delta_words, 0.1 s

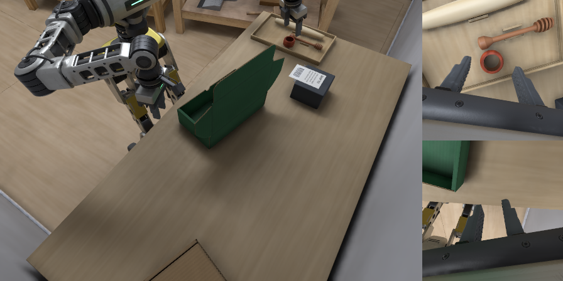R -153 636 515, 0 100 0, -28 0 -96, 30. L 332 709 1005, 23 96 12, 46 0 -89, 66. Base. Camera 1696, 0 84 54, 100 0 0

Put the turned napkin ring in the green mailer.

R right 0 L right 1 down 24 near 1 tipaway 0 open 1
